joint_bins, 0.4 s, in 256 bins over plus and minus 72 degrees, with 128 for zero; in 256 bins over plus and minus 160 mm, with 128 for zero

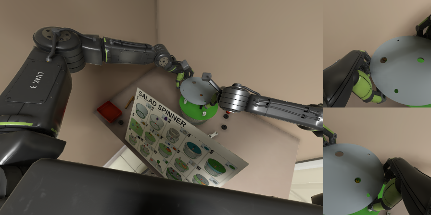R joints 74 49 -87 129 35 -93 122, 459 -167 157, 20 23 -95, 80 -60 2, 29, tips 16 16 107, 16 77 108, 6 43 74, -10 40 66, -21 40 59. L joints 96 20 -111 82 96 -30 30, 546 -47 159, -16 -24 -96, -79 61 -3, 29, tips 16 -17 107, 16 -78 108, 6 -43 74, -10 -40 66, -22 -39 60. Torso joints 447. Base. Head 9 56. Camera 94 9 604, 55 8 -83, 15 -99 0

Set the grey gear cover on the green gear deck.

123 131 126 132 122 126 135 76 128 128 128 128 128 128 128 128 128 128 128 128 128 128 128 123 123 129 125 127 129 125 75 128 128 128 128 128 127 128 128 128 128 128 128 128 128 128 128 128 128 128 128 128
